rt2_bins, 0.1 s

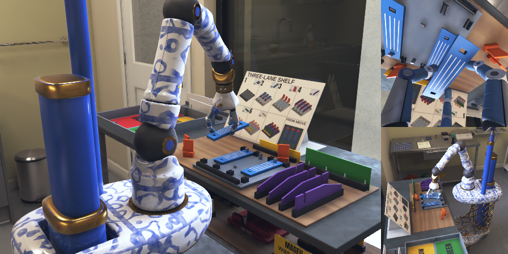R 463 192 134, 18 10 -98, 2 99 10, 69, tips 0 -23 145, 40 33 146, -40 33 146. Base. Camera -420 -849 553, 55 79 -29, 82 -58 -2

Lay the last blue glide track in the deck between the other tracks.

0 132 113 121 124 136 130 159 128 128 128 128 128 128 128 128 128 128 128 128
